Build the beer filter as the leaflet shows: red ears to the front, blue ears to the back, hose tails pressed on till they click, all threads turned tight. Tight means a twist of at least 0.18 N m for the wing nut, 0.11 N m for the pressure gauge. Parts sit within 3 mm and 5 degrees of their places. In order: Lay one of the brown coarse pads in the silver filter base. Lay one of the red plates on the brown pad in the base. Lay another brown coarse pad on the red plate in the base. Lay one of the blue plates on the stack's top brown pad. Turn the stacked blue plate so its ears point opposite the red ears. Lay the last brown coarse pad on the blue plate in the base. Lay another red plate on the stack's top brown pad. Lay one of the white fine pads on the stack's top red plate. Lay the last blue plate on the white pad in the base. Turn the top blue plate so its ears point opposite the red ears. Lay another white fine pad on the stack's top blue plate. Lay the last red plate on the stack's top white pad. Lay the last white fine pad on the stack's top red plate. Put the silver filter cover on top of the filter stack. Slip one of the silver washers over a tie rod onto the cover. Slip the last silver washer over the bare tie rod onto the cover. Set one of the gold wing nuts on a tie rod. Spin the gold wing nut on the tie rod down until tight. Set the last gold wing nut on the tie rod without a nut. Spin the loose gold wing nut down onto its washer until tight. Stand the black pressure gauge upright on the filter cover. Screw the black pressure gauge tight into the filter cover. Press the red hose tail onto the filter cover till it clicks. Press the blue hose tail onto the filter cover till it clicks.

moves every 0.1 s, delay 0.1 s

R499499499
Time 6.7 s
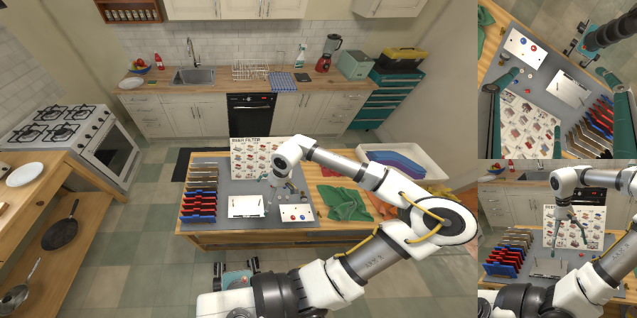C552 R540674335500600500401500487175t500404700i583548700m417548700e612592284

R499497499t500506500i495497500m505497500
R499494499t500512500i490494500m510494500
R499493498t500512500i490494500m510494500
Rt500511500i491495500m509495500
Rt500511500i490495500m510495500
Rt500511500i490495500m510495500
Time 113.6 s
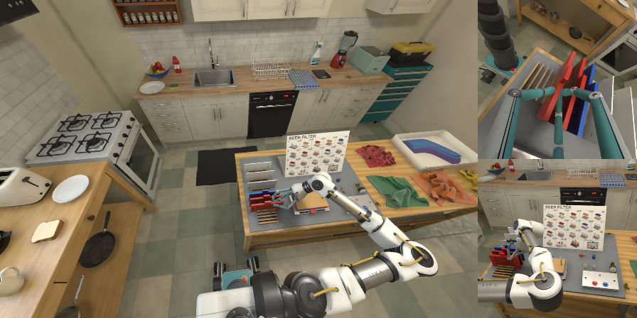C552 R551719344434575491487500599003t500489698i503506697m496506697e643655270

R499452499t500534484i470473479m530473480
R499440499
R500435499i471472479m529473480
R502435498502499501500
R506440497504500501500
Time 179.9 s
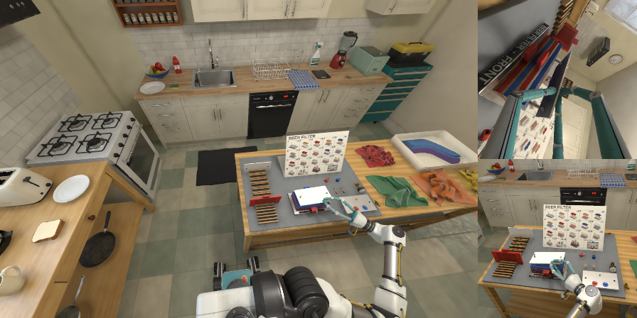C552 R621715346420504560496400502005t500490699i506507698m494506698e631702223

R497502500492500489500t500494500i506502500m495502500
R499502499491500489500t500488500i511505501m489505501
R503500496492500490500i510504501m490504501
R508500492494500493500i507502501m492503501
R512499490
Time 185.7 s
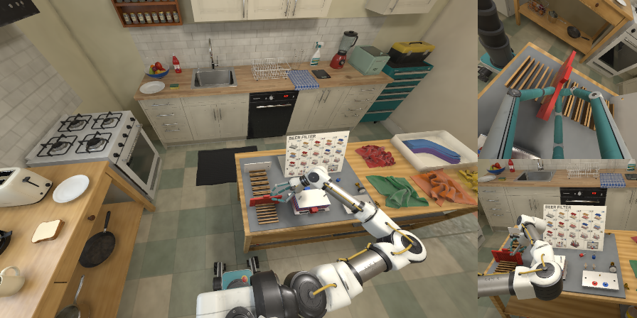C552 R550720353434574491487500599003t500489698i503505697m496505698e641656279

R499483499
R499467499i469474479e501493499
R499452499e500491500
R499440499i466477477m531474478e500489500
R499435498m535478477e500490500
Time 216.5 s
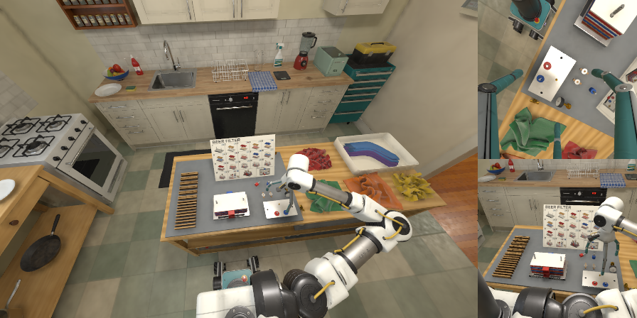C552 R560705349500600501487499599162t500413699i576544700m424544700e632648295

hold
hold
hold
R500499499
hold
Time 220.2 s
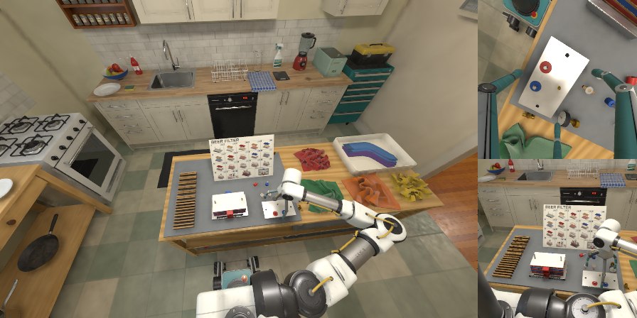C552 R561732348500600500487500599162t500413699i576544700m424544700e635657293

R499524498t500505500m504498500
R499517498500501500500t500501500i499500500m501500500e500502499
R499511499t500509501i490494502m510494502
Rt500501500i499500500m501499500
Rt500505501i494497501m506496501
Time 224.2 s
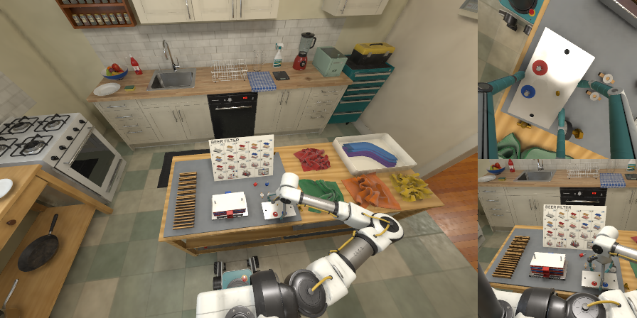C552 R561737348500600500487500599103t500420698i539529700m467530699e634658294

R485446502
R481439500
R478437500
R470443500e485479523
R460451501e478480531
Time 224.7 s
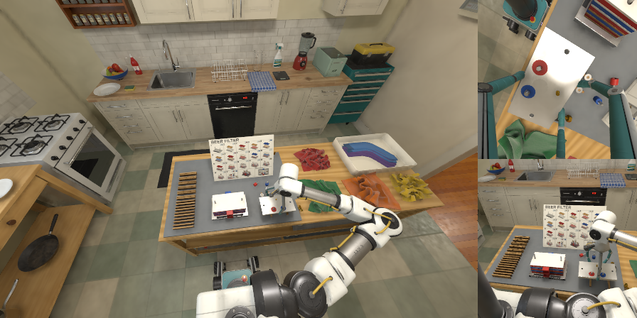C552 R554717349500600501487499599103t500420698i539529700m467530699e630652300

R448460501e469478539
R438467502
R434473501t500551500m502461495
R432479501
R430485502
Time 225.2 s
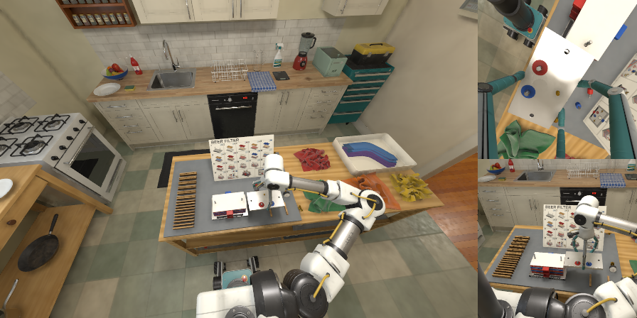C552 R532705350500600500488500599103t500420698i539529700m467530699e616644316

R428490502e447489541
R427495502e444491539
R426498502e442493536
R426500501e440495533
R428500501e440496528
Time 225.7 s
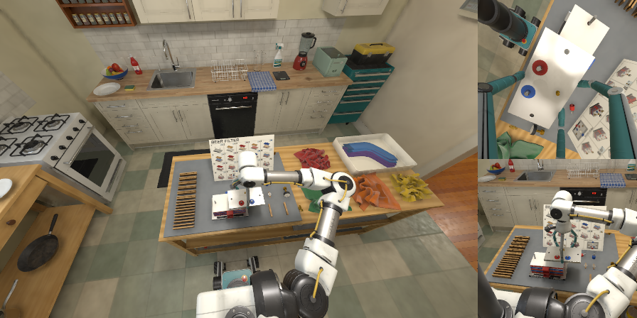C552 R505704351500600500488500599103t500420698i539529700m467530699e593641332

R436502501e447497523
R448503500
R466504500
R481504499
hold
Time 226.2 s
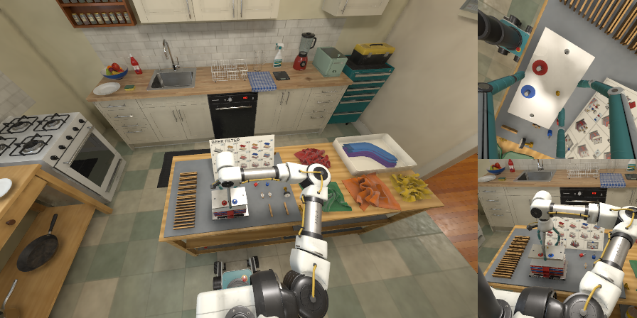C552 R487706351500600500488500599103t500420698i539529700m467530699e577640338

Ri495467496
hold
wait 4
R499498498
hold
hold
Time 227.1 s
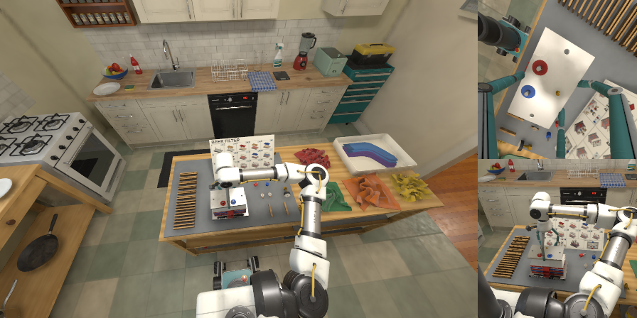C552 R486707351500600501487499599103t500420698i539529700m467530699e577641338

R500501499
R501505499500501500500
R502509500501501500500
R502510500502502501500
R502509500
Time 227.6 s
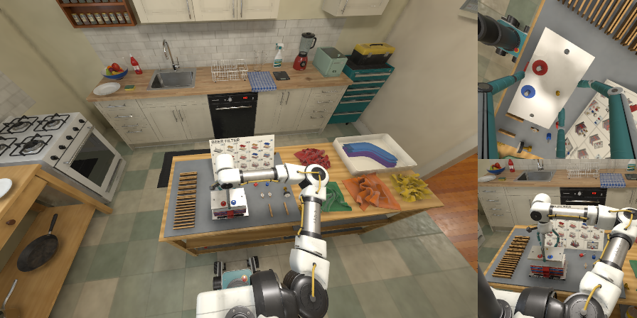C552 R487710352500600502488498599103t500420698i539529700m467530699e577642338

R501507500
R499503499500500500500
R498500498
R498498497
R499498497
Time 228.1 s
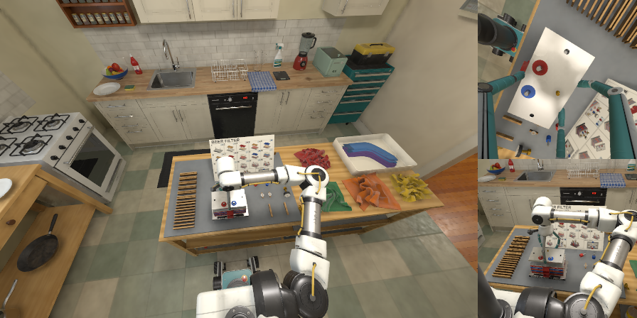C552 R487712352499600503489497599103t500420698i539529700m467530699e578644338

R500498498t500552500i495467495m502462495
R500498499
R500498500
R499498500
R499500499
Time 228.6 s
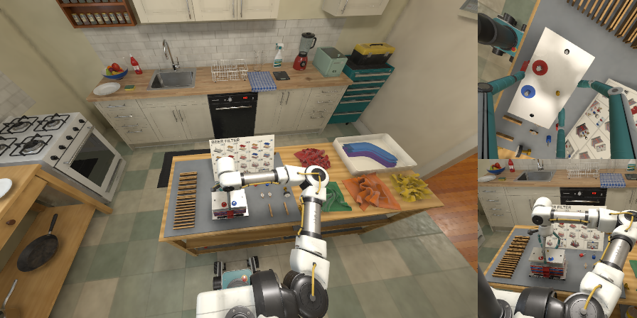C552 R487713352499600503489497599103t500420698i539529700m467530699e578644338

R498501498
hold
R499499498
hold
hold
R499503499
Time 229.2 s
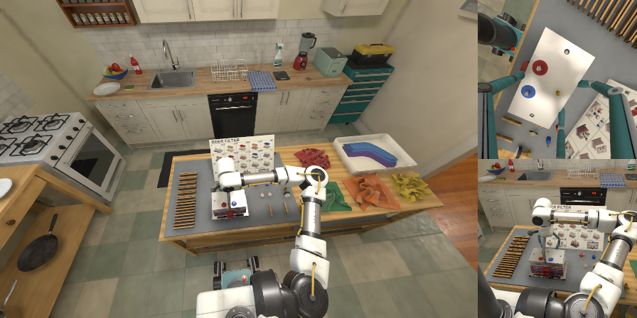C552 R487714352499600503489497599103t500420698i539529700m467530699e578645338

R499509499
R499511499
R499508498
R499504498
hold
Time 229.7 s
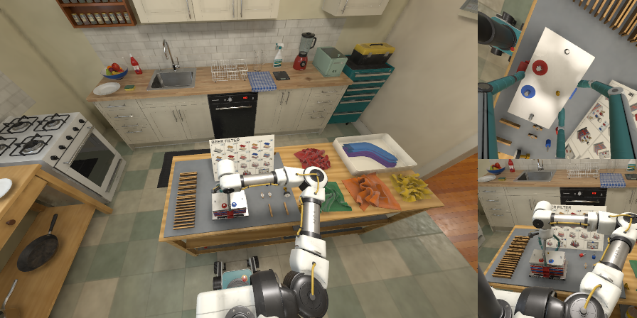C552 R487717352499600503489497599103t500420698i539529700m467531699e578647338

R499501498
R500503498
R500505498
R499507499
R499507499
hold
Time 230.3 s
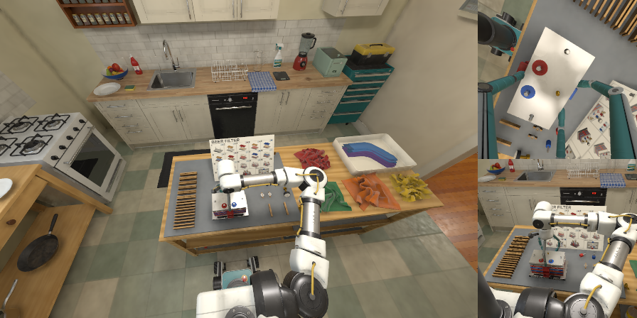C552 R487718352499600502489498599102t500420698i539529699m467530699e578647339

hold
R499503498
R499499498
R499495498
R499492498
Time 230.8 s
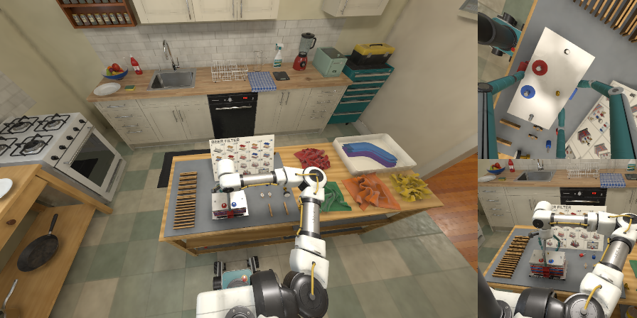C552 R487718352499600502489498599102t500420698i539529699m467530699e578647339

hold
hold
hold
hold
R499496499
hold
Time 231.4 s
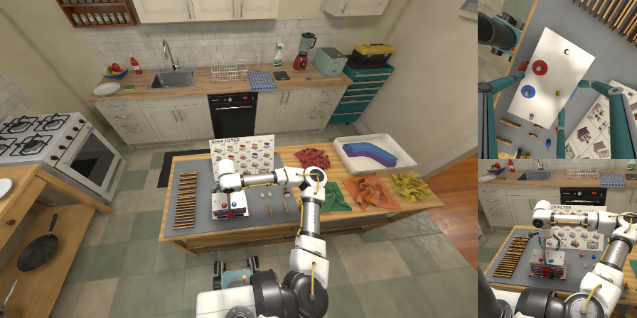C552 R487716352499600503489497599103t500420698i539529700m467530699e578646338

hold
hold
R499499499
R499501500500500499500
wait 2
R499499499
R499498498
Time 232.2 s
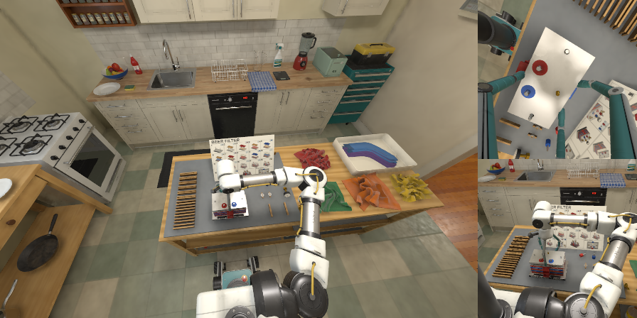C552 R487717352500600503489497599103t500420698i539529700m467530699e578647339

hold
R500498498
hold
hold
R500498499
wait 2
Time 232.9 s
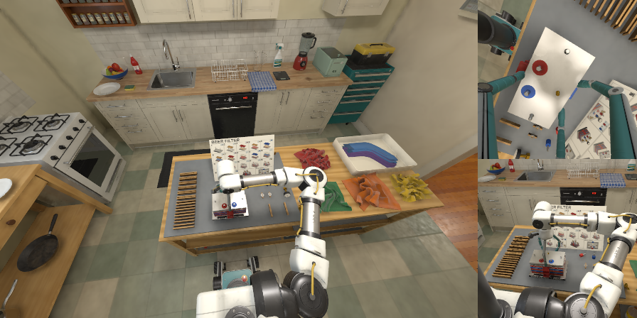C552 R487718352500600503489497599103t500420698i539529700m467530699e578647339

R499497499
R498499499
R498500499
R498503499
R499504498
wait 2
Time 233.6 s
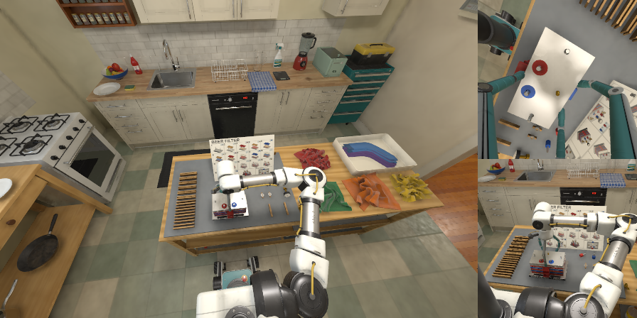C552 R487719352500600503489497599103t500420698i539529700m467530699e578648339

Ri494467496m502463495
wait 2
R499500499t500527503i494486499m502481499
Rt500499500i499500500m500500501
Ri501500500m499501500
Rt500499500i503500500m499501500
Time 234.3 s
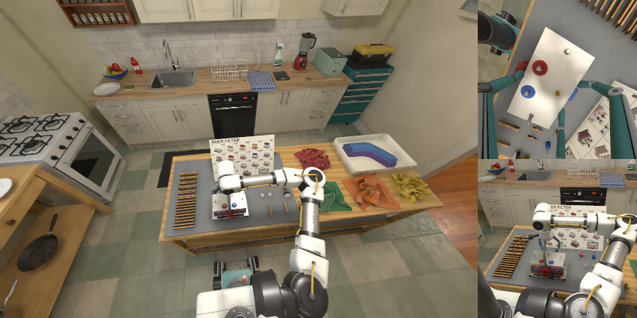C552 R487720352500600502489498599106t500417697i539531700m467532699e578648339

Rt500499500i503500500m498500499
Rt500499500i504500500m497501500
Rt500495501i514504500m485502500
Rt500491502i527509499m474506500
Rt500488502i529511499m469509500
Ri520508499m475509500
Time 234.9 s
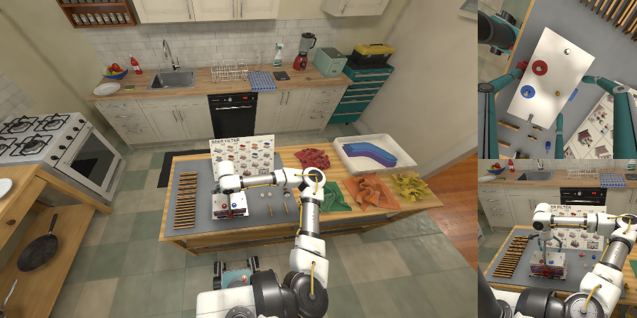C552 R487720352500600502489498599147t500406699i565539699m441538700e578648339

Rt500497500i508504500m486505500
hold
hold
hold
Ri500499500
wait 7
Rt500502500
Rt500503500
Rt500504500
R499498499
R499493499t500503500e502494499
